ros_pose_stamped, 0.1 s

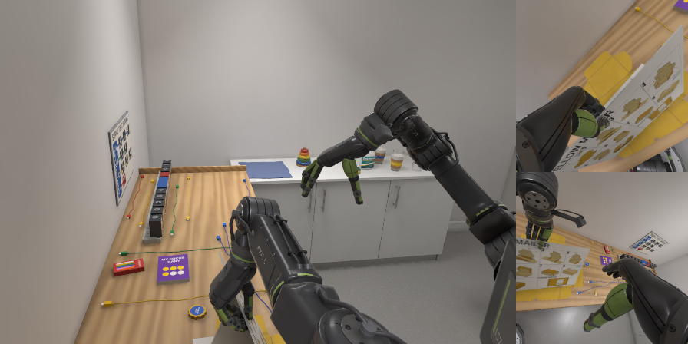R 429 -194 454, 0 0 -100, 100 0 0, 96, tips 15 -12 123, 21 106 124, 4 106 125, -13 107 122, -28 104 102. L 549 25 268, -37 -14 -92, -84 -37 40, 0, tips 15 -41 124, 21 -54 126, 3 -52 125, -12 -48 121, -28 -49 109. Base. Camera 356 567 781, 29 -89 -35, -95 -32 3
right_pose: {position: {x: 0.4287, y: -0.1941, z: 0.4538}, orientation: {x: -0.707, y: -0.707, z: 0.000, w: 0.001}}
right_gripper: {position: 0.0960}
right_thumb: {thumb_x: 0.0150, thumb_y: -0.0121, thumb_z: 0.1231}
right_index: {index_x: 0.0211, index_y: 0.1056, index_z: 0.1242}
right_middle: {middle_x: 0.0040, middle_y: 0.1063, middle_z: 0.1253}
right_ring: {ring_x: -0.0125, ring_y: 0.1067, ring_z: 0.1216}
right_little: {little_x: -0.0281, little_y: 0.1044, little_z: 0.1022}
left_pose: {position: {x: 0.5491, y: 0.0251, z: 0.2675}, orientation: {x: 0.820, y: -0.535, z: -0.121, w: 0.165}}
left_gripper: {position: 0.0000}
left_thumb: {thumb_x: 0.0150, thumb_y: -0.0408, thumb_z: 0.1239}
left_index: {index_x: 0.0207, index_y: -0.0538, index_z: 0.1258}
left_middle: {middle_x: 0.0034, middle_y: -0.0516, middle_z: 0.1251}
left_ring: {ring_x: -0.0124, ring_y: -0.0481, ring_z: 0.1214}
left_little: {little_x: -0.0278, little_y: -0.0491, little_z: 0.1090}
base: {forward: 0.0000, left: 0.0000, turn_left: 0.000}

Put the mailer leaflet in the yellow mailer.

right_pose: {position: {x: 0.4284, y: -0.1942, z: 0.4538}, orientation: {x: -0.707, y: -0.707, z: 0.001, w: 0.001}}
right_thumb: {thumb_x: 0.0149, thumb_y: -0.0120, thumb_z: 0.1231}
left_pose: {position: {x: 0.5591, y: 0.0318, z: 0.2612}, orientation: {x: 0.815, y: -0.533, z: -0.128, w: 0.187}}
left_thumb: {thumb_x: 0.0147, thumb_y: -0.0713, thumb_z: 0.1086}
left_index: {index_x: 0.0191, index_y: -0.0309, index_z: 0.1145}
left_middle: {middle_x: 0.0040, middle_y: -0.0465, middle_z: 0.1227}
left_ring: {ring_x: -0.0112, ring_y: -0.0426, ring_z: 0.1186}
left_little: {little_x: -0.0275, little_y: -0.0498, little_z: 0.1090}
base: {forward: 0.0000, left: 0.0001, turn_left: 0.000}
